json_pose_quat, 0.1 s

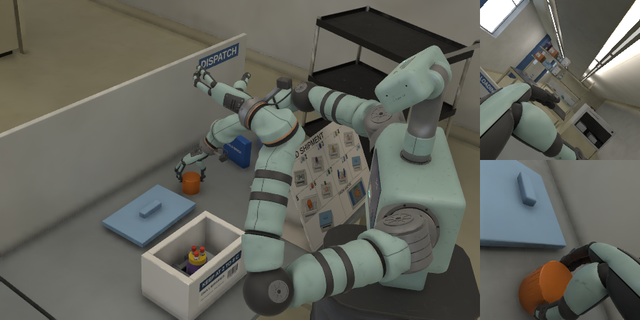R 587 -421 896, -1 0 -100, 98 20 -1, 55, tips 13 5 104, 18 73 105, 4 73 105. L 444 62 1507, 23 -97 8, -97 -24 -9, 81, tips 13 10 103, 18 -89 104, 3 -89 105. Base. Camera 300 1197 2036, 7 -84 -54, -99 -13 7
{"right": {"position": [0.587, -0.421, 0.896], "rotation": [0.001, -0.632, -0.775, 0.003], "gripper": 0.055, "thumb": [0.013, 0.005, 0.104], "index": [0.018, 0.073, 0.105], "middle": [0.004, 0.073, 0.105]}, "left": {"position": [0.444, 0.062, 1.507], "rotation": [0.429, 0.512, -0.445, 0.597], "gripper": 0.081, "thumb": [0.013, 0.010, 0.103], "index": [0.018, -0.089, 0.104], "middle": [0.003, -0.089, 0.105]}, "base": [0.000, 0.000, 0.000]}

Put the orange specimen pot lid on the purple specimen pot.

{"right": {"position": [0.587, -0.421, 0.897], "gripper": 0.038, "thumb": [0.014, 0.030, 0.101], "index": [0.017, 0.060, 0.104], "middle": [0.004, 0.067, 0.104]}, "left": {"position": [0.443, 0.062, 1.507], "rotation": [0.429, 0.512, -0.444, 0.597]}}
